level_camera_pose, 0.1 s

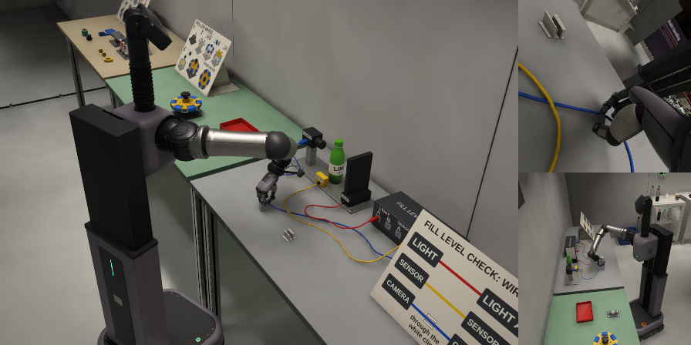R 37 1159 1602, 1 100 0, -74 1 -68, 0, tips 15 30 91, 17 43 91, 5 37 55, -9 36 49. Base. Camera 1176, 0 54 84, 100 -1 0
R509790651501600500426501432000t500500500i500500500m500500500r500500500 B500500500

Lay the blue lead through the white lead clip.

R504788641500600500415500447000t500504498i499498498m500500499
